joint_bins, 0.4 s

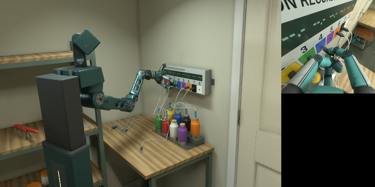R joints -7 62 73 -53 -65 159, 720 -134 390, 23 -88 -42, -92 -6 -38, 20, tips 0 29 107, 7 4 151, -15 9 154. Torso joints 596. Base. Camera -727 -948 755, 77 59 -25, 60 -80 -5

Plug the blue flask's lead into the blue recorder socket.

128 128 130 128 127 127 56 128 128 127 148 139 134 118 134 132 128 128 128 128
